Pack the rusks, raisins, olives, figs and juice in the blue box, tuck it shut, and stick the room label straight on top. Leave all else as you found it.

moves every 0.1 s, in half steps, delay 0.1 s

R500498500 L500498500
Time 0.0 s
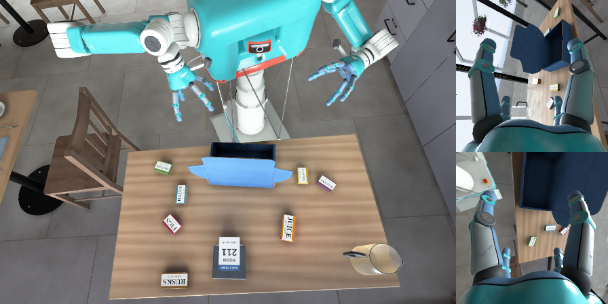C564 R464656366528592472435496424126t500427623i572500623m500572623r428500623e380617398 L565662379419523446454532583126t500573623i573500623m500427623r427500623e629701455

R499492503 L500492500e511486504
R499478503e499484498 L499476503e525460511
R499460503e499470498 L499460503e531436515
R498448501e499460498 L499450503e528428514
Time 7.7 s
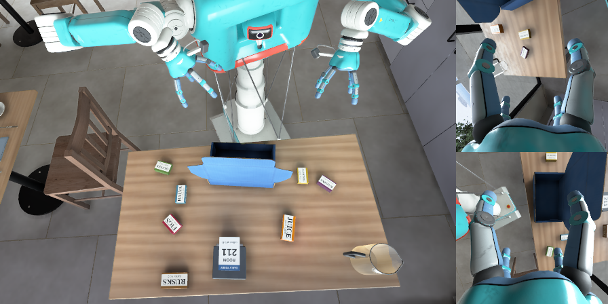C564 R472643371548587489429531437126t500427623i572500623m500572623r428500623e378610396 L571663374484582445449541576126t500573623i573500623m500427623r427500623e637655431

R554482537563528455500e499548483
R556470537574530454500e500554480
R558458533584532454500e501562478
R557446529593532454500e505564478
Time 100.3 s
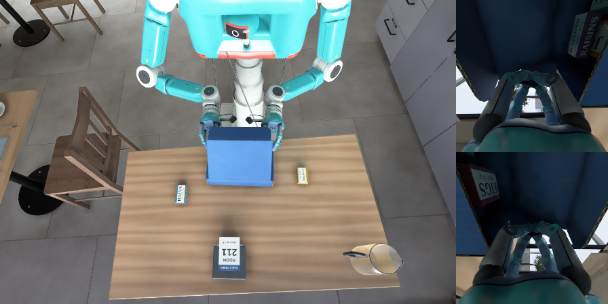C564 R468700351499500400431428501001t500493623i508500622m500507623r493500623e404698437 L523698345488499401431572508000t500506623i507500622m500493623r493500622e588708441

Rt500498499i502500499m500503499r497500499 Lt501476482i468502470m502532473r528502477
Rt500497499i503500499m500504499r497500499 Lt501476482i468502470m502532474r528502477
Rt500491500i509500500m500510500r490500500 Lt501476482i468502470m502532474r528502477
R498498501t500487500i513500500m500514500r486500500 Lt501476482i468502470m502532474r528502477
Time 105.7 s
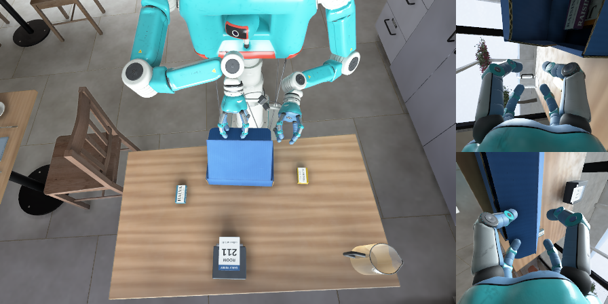C564 R492681353496581441426458448064t500461624i539500623m500539623r461500623e422647385 L538694349479517404425561527052t500534623i532500623m500468623r468500624e607703442

L537488411528518518500i504500500e569432404
L526488410528516518500e557424402
L512490409530516517500
L500494410531516517500
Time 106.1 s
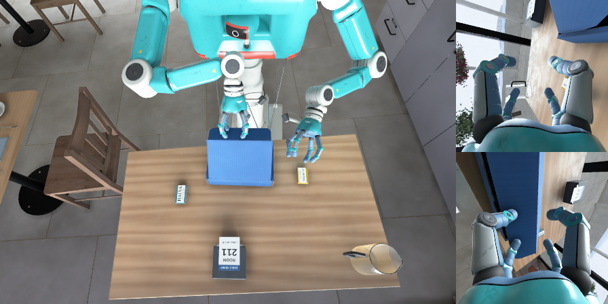C564 R492681353496581441426458448064t500461623i539500623m500539623r461500623e422647385 L545691330464531412424544547069t500542623i541500623m500459623r459500623e621689422

L480498415531514517500
Rr500500499 L461498421531514517500
L440500435532512514500
L424506448534510513500e439456418
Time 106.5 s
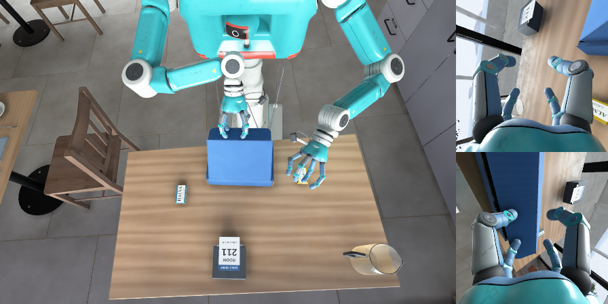C564 R492681353496581441426458448064t500461623i539500623m500539623r461500623e422647385 L541691311449544426426522564070t500542623i541500623m500458623r458500623e620675401

R501498502 L409510464536508512500
L403512473535506511500
Rt500499501r500500501 L397518485535502509500
L393520491533500510500
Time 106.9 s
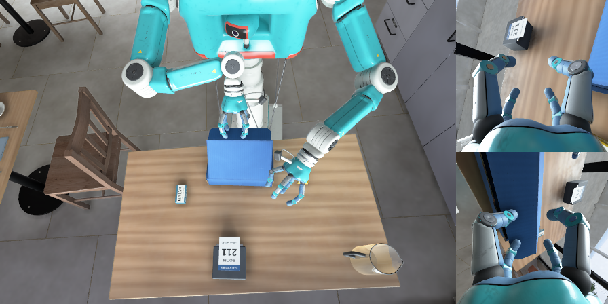C564 R492681353496581441426458448064t500461623i539500623m500539623r461500622e422647385 L522693302441557443429497571070t500542623i541500623m500458623r458500623e604668386

L393524500533498510500
L399526505530498509500
L412528508525498507500
L429528512518498505500
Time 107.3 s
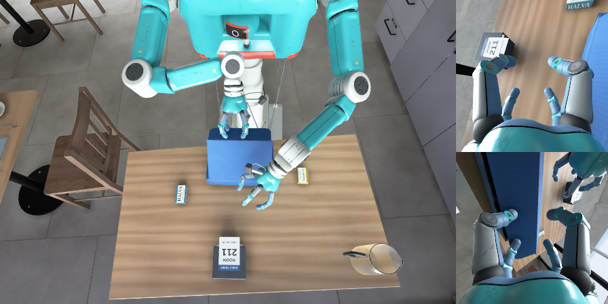C564 R492681353496581441426459448064t500461623i539500623m500539623r461500623e422647385 L498699302437565458430476567070t500542623i541500623m500458623r458500623e582666379

Rt500499500 L453526512508498503500e458500499
Rr499500500 L474520511
L491510509
hold
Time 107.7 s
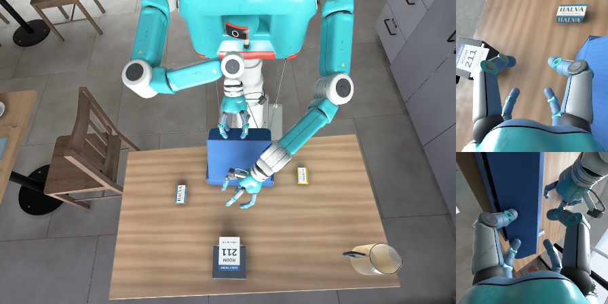C564 R492681353496581441426459448064t500461623i539500623m500539623r461500623e422647385 L487705305436567463430469564070t500542623i541500623m500458623r458500623e571666378

L501496502500500500500
hold
R501500502 L501496502
R499510503 L501496506
R498522505 L501498508
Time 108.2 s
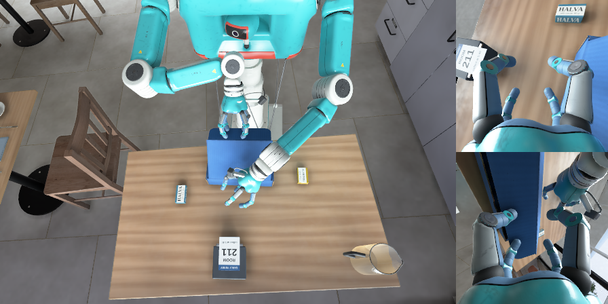C564 R492682353496581441426458448065t500461623i539500623m500539623r461500623e422647385 L487706305436567463430469564070t500542623i541500623m500458623r458500623e571667379

R498526505500498500500 L502498510500498500500
R499526503t500500499r499500500 L502498510
R500524500
R500524496 Lr497500499
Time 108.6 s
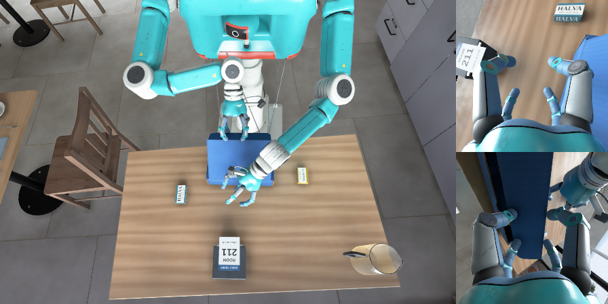C564 R492688354497581441426459447065t500461623i539500623m500539623r462500623e421650386 L487706306436567462430469564070t500542623i541500623m500458623r461500624e572667379

R499524494t500500501r498500501
R498526490t500500501i501500501 Lr495500499
R499524487504500500500r499500501
R499522487509500500500 Lr494500500
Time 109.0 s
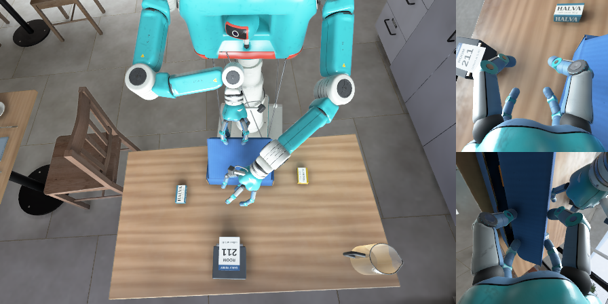C564 R492692353497581442426459447065t500461623i540500623m500540623r461500623e421653387 L487706306436567462430469564070t500542623i541500623m500458623r461500623e572667379

R498520486511500500500m500500501e496502502 Lr494500500
R498522486510500498500i499500500e496502502 Lr493500500
R498526490502500499500
R498530495496498500500
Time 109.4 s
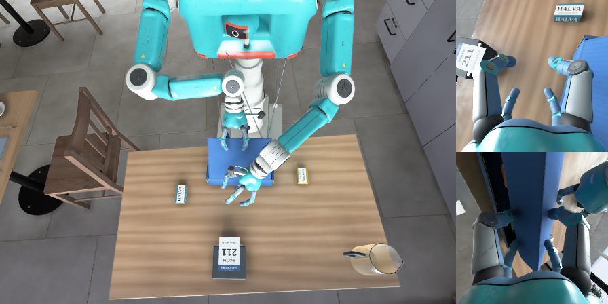C564 R492697350497585448426463444066t500461623i540500623m500540623r459500623e422654387 L487706306436567462430469564070t500542623i541500623m500458623r459500623e572667379

R498528496m500498500 Lr494500499
R498526496502500499500
R500524500513502499500r502500500
R500522504519500498500
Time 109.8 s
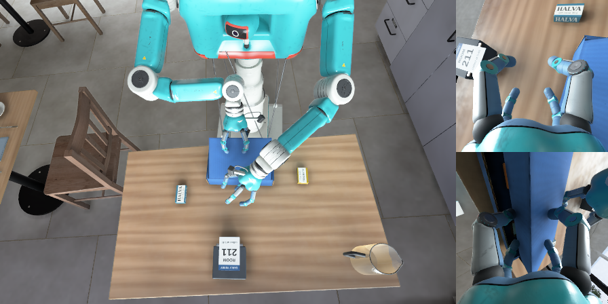C564 R492702350497585448426463444068t500459624i540500623m500541623r458500624e421657388 L487706306436567462430469564070t500542623i541500623m500458623r459500623e572667379

R500514509515500500500t500503499i497500499
R499506513t500507499i491500499m500491499r509500499
R499502518502500499500t500509498i489500498m500489498r511500498
R500500520497500499500
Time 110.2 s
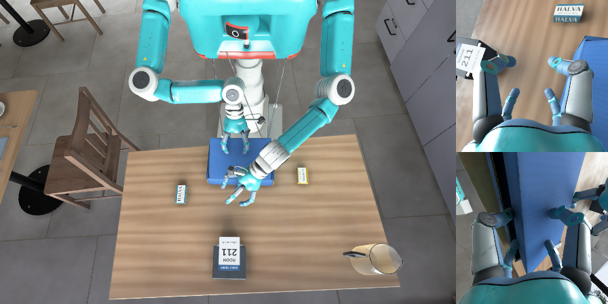C564 R492704352497589454426467441069t500459624i541500623m500542623r459500624e422658389 L487706306436567463430468564070t500542623i541500623m500458623r457500623e572667379

R499496518486500502500
R501494517478500501500i491500499e498500501
R500496511485500500500m500493499r506500499 Lr497500500
Rt500501500i495500499m500495499r505500499
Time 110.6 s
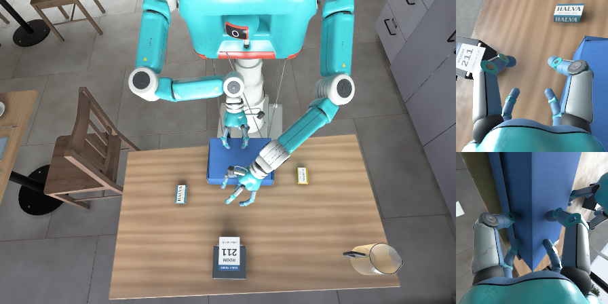C564 R492704355497583444426460445058t500465622i536500622m500536622r463500623e421659389 L487706307436567462430469564070t500542623i541500623m500458623r457500623e572667379

Rt500499501i498500500m500498500r502500500
Rt500498501i500500501m500500501r501500500 Lr498500500
R501500502502500499500t500498500i501500500m500501500r499500500
R501508506511500500500t500495500i504500500m500504500r497500500 Lr499500500
R500516511520500500500t500490500i510500500m500509500r491500500
R500522515523500498500t500489501i512500501m500511501r489500501 Lr499500500
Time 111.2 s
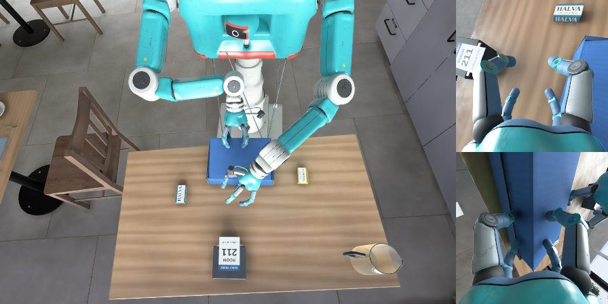C564 R492704355497584446426462445062t500462623i537500623m500538622r462500623e421659389 L487706307436567462430469564070t500542623i541500623m500458623r457500623e572667379

R500522515522500499500t500492500i510500500m500510500r491500500 Lr499500500
R499518512i508500500m500507501
R499514507506500499500t500498500 Lr499500500
R500514504 Lr500500499
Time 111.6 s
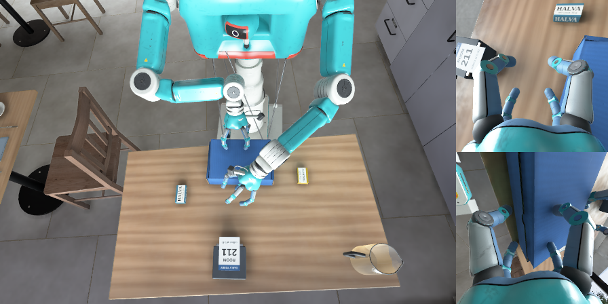C564 R492708358497590457426469440085t500452623i550500623m500550623r452500623e421661390 L487706307436567462430469564070t500542623i541500623m500458623r457500623e572667379

R499514503i499500500
R498514501i498500500m500499500
R498514501 Lr499500500
R499520503i498500500m500498500
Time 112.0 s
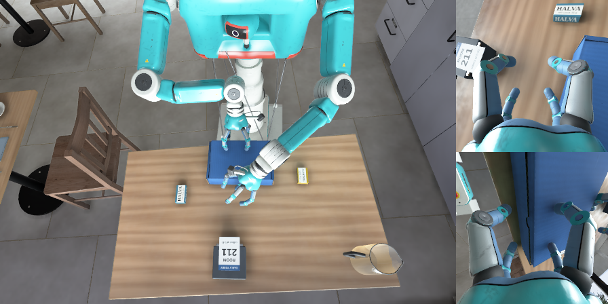C564 R493711359497590457426470440088t500451623i551500623m500552623r451500623e422662391 L487706307436567462430469564070t500542623i541500623m500458623r459500623e572667379

R499526503i497500500 L500494500r498500501
R499518503m500497501 L499476494
R499504503i496500500 L499458487
R498482501m500496501e498486495 L499452483
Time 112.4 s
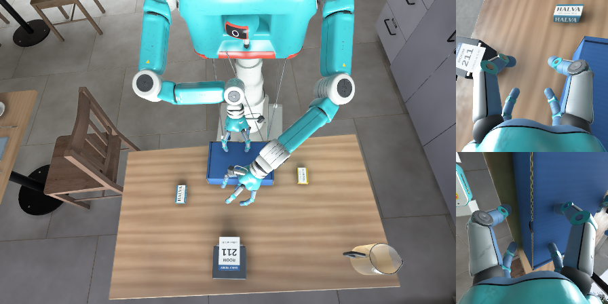C564 R493714359498590457426469440088t500451623i551500623m500552623r451500623e422664391 L487704306436567462430468564070t500542623i541500623m500458623r458500623e572667379

R498458501m500495501e497476488 L501458487r501500500
R500446500i499500500m500497500e497474488 L499470494
R501452502i501500500m500500499
R501470502
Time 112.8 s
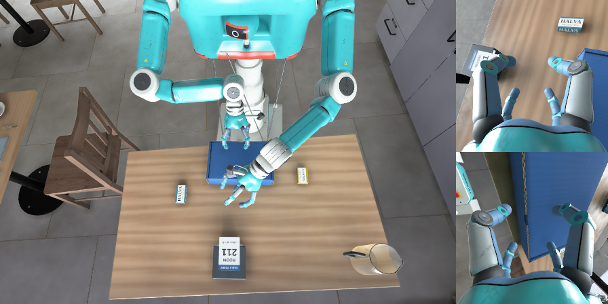C564 R492707359498591458426470440084t500451623i548500623m500548624r451500623e421660390 L487696304436567462430469564070t500542623i541500623m500458623r458500624e572662376

Rm500501500
hold
hold
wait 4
R501476502 L500476500
